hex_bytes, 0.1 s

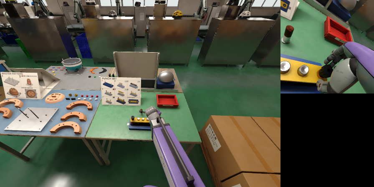R 112 782 578, 0 100 -2, 45 2 89, 40, tips 15 20 122, 21 75 123, 4 75 123, -12 75 120, -27 76 107. Base. Camera 894, 0 66 75, 100 0 0

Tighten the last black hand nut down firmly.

8017F68008067F95B690F800800800800800800800800800800800800800800800800800800
